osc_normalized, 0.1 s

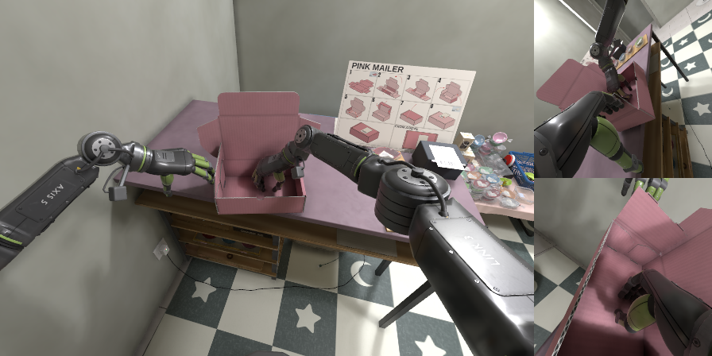R 584 24 815, 1 0 -100, 15 99 0, 23, tips 14 29 122, 21 64 123, 4 70 124, -13 74 122, -27 77 109. L 491 222 917, 24 -13 -96, -33 92 -21, 96, tips 15 18 120, 21 -96 126, 4 -98 126, -13 -98 122, -27 -85 110. Base. Head 3 46. Camera 73 6 1369, 71 3 -70, 5 -100 0

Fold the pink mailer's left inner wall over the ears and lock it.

[0.000, 0.000, 0.000, 0.000, 0.000, 0.000, 0.21, 0.000, 0.000, 0.000, 0.000, 0.000, 0.000, 0.000, 0.000, 0.000, 0.000, 0.000, 0.000, 0.000, 0.000, 0.000, 0.038, -0.046, -0.007, 0.021, -0.029, -0.024, -0.65, 0.000, -0.041, 0.007, 0.000, 0.015, 0.002, 0.000, 0.027, 0.003, 0.000, 0.018, 0.002, 0.000, 0.000, 0.000, 0.000, 0.000, 0.000, 0.000, 0.000]
